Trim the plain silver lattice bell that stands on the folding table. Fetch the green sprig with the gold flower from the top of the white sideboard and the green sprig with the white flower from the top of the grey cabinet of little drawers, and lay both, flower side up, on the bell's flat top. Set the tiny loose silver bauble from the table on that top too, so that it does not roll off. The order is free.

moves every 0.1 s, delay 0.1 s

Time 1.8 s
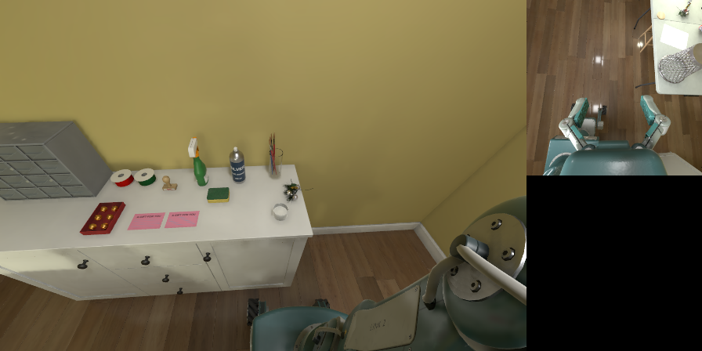C545 R488541151496573432402484489070 E500545

R507500508502497502464
R513503517505494504500
R519507530508491506500
R524512541511488508500
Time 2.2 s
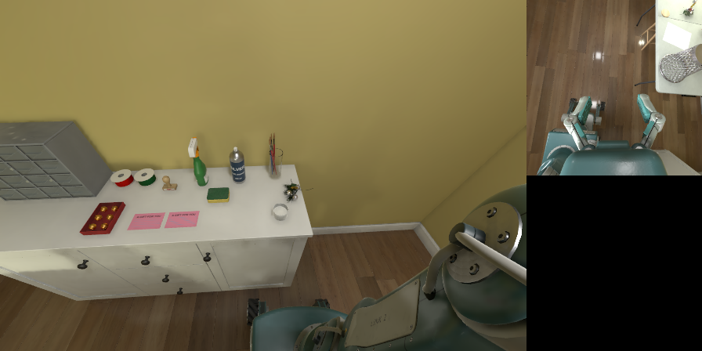C545 R491543156497576435404480482056 E500545

R529517553514484509500
R532521560516481510500
R533524565517480509500
R532525566517480508500
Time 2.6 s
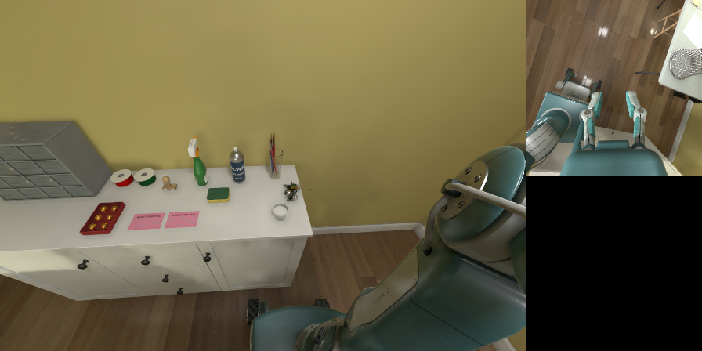C545 R503551178499587451415474455034 E500545

R531527565517480507500
R530528565518480506500
R528529566518482504500
R525529566518484502500
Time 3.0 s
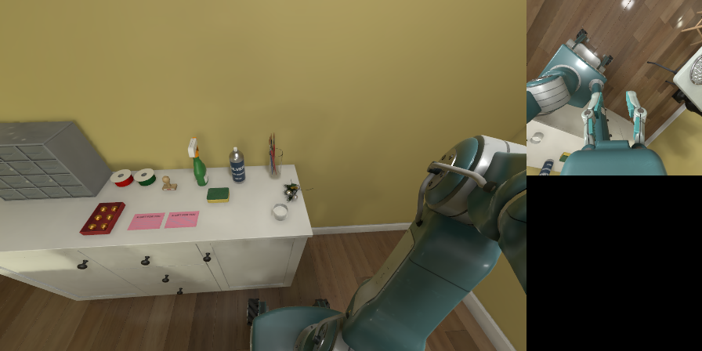C545 R516564206501596474434481427034 E500545

R522530566518488500500
R519529564517494499500
R513522551512506498500
R506513536508517498500
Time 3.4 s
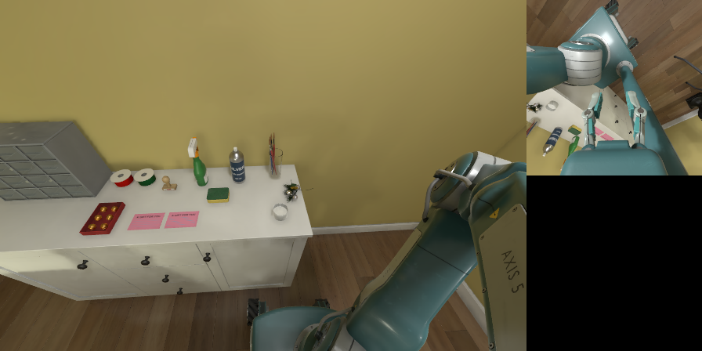C545 R524575231502600495445497416034 E500545

R501508527506523498500
R498504521504528498500
R496500517502531499500
R496499515501533500500
